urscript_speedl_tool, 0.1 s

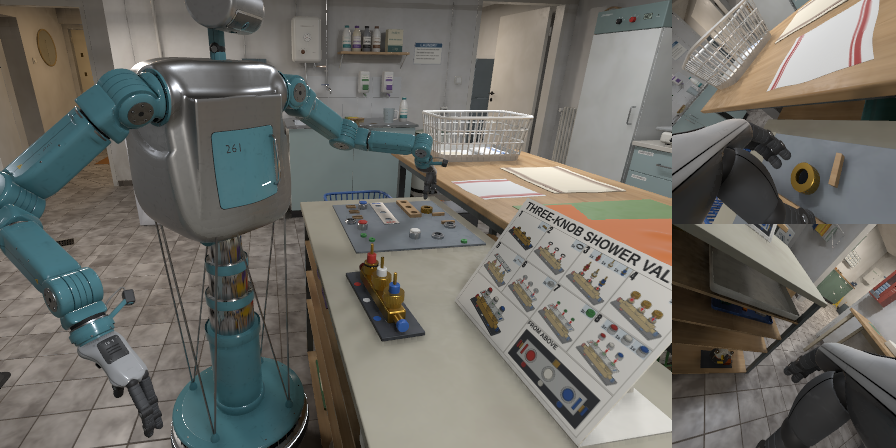R -337 539 526, 0 100 0, 80 0 -60, 96, tips 15 -12 123, 21 106 124, 4 106 125. L 358 440 1484, -1 100 0, -42 -1 -91, 63, tips 15 -8 124, 24 -86 126, 6 -85 125. Base. Camera 1337, 0 36 93, 100 -1 0

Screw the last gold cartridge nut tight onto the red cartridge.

speedl(in_tool([0.000, 0.000, 0.000, 0.00, 0.00, 0.00]), a=5) # right
rq_move(0) # right
set_thumb([0.000, 0.000, 0.000]) # right
set_index([0.000, 0.000, 0.000]) # right
set_middle([0.000, 0.000, 0.000]) # right
speedl(in_tool([-0.001, -0.108, 0.081, 0.00, 0.02, -0.32]), a=5) # left
rq_move(88) # left
set_thumb([0.000, 0.000, 0.000]) # left
set_index([0.000, 0.000, 0.000]) # left
set_middle([0.000, 0.000, 0.000]) # left
set_base([0.000, 0.000, 0.00])
